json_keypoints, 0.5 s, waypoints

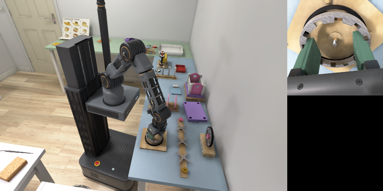R 400 -167 50, -17 11 -98, 55 83 0, 53. Base. Camera 522 -782 785, -24 77 -59, 95 32 2
{"arm": {"points": [420.0, -180.0, 167.8, 380.1, -197.6, 50.2, 420.3, -136.9, 50.0]}, "base": [0.0, 0.0, 0.000]}

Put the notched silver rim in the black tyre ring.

{"arm": {"points": [419.5, -181.3, 156.8, 381.8, -201.9, 38.7, 423.5, -139.8, 38.3]}}
